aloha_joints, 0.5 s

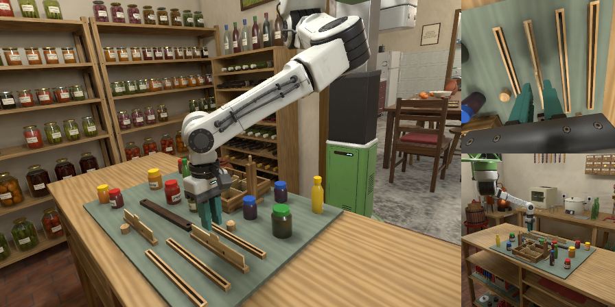R joints -49 79 113 80 -82 -66 56, 823 55 99, 0 0 -100, 100 -1 0, 20. Torso joints 608. Base. Camera 1138 503 430, -63 -72 -29, -73 68 -9
[-0.850, 1.375, 1.969, 1.391, -1.438, -1.151, 0.972, 0.21, 0.608, 0.000, 0.000, 0.000]

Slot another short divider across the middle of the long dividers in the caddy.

[-0.831, 1.304, 1.985, 1.313, -1.398, -1.113, 1.002, 0.21, 0.608, 0.000, 0.000, 0.000]
